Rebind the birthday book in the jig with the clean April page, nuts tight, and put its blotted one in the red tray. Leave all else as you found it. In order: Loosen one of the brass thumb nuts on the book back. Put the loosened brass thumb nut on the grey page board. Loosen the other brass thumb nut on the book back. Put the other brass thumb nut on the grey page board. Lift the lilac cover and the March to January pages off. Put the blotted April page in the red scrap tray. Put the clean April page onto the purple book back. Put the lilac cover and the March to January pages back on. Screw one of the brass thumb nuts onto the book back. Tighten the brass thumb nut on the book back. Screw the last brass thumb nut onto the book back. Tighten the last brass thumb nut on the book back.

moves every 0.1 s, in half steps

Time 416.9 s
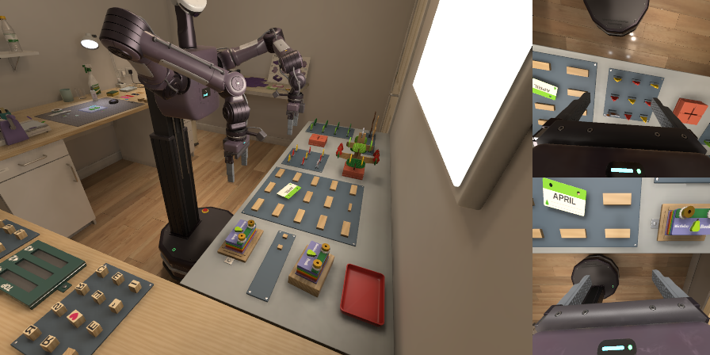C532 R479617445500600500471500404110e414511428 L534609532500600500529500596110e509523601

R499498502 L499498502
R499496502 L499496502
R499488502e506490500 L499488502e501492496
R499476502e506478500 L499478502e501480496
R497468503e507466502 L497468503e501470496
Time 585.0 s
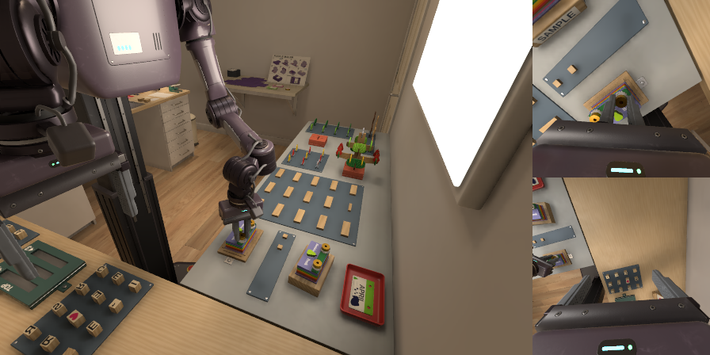C532 R447561309500600500449500414110e380456308 L487636386500600500409500459021e465568462

hold
hold
hold
L501498502499492498500
L501498502499450498500
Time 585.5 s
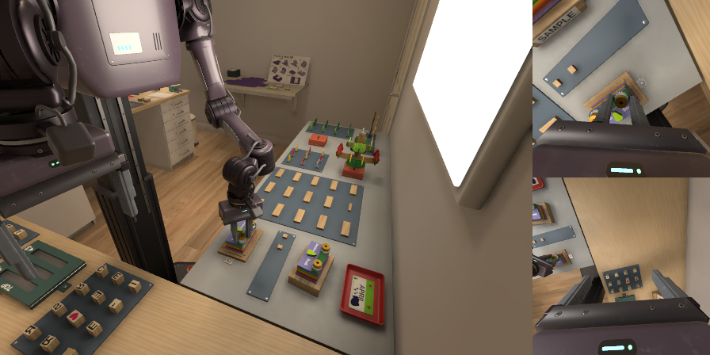C532 R447561309500600500449500414110e380456308 L487636386501600500412501453030e464568462

L499498502500406500500
L497498503498386501500
L497498503500382500500
L499498502500384500500
L501500502499384498500
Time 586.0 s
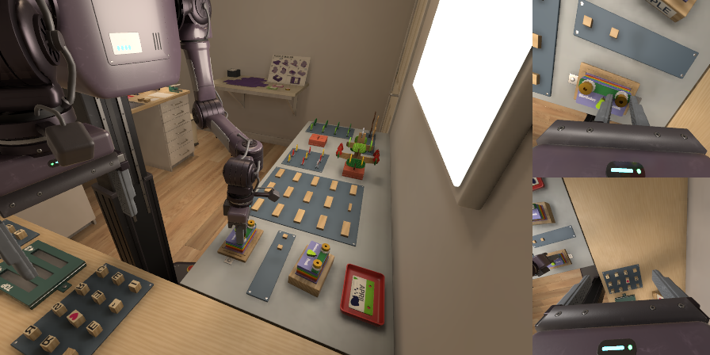C532 R447561309500600500449500414110e380456308 L487636386500600500501500400030e453570464

L501500504499384498500
L501498504500384500500
L499498502498384501500
L498500501499384498500
L499500502499384498500
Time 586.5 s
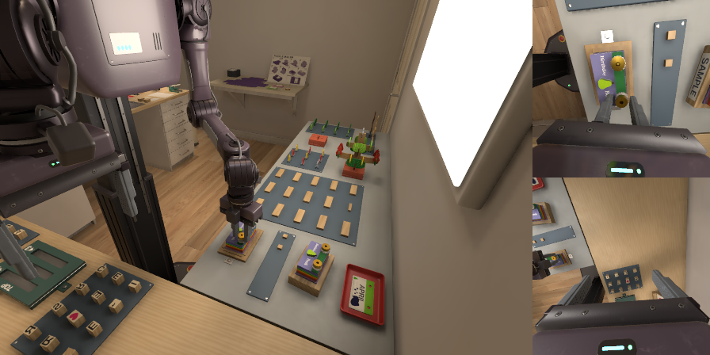C532 R447561309500600500449500414110e380456308 L487636386500600500590500457030e448571467

L501498502500384500500
L499498502500382500500
L499500502500382500500
L501500502500384500500
L501498502500384500500
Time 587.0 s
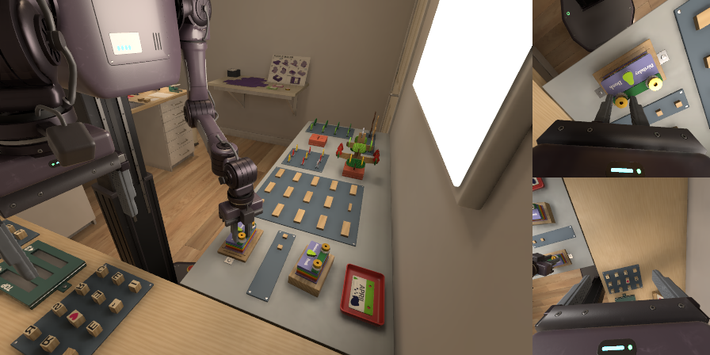C532 R447561309500600500449500414110e380456308 L487636386500600500584500554030e445571465

L501498502499384498500
L499498502499384498500
L499500504500384500500e494498468
L499500504500384500500
L499498502500384500500
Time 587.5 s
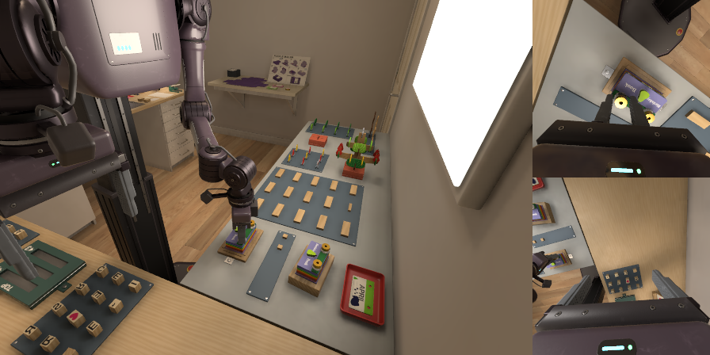C532 R447561309500600500449500414110e380456308 L487636386500600500478500597030e443570459

L501498502500382500500
L501498502500382500500e496496474
L499498502500384500500e502498493
L500500506500384500500e504500501
L499500504500384500500e501500498
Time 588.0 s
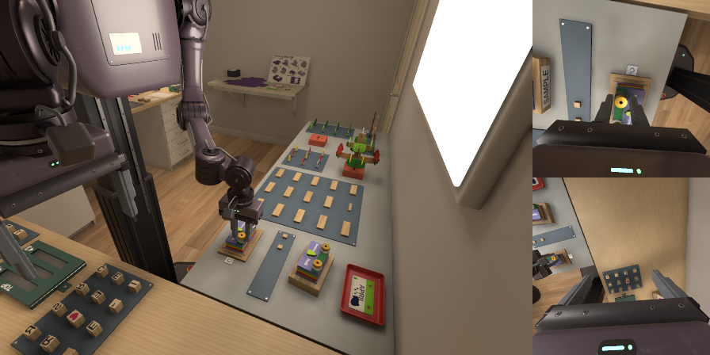C532 R447561309500600500449500414110e380456308 L487636386500600500402500522030e442570455

L499500502500384500500e501500498
L501498502500390500483e501500498
L501498502500432500500
L499498502500476500500
hold
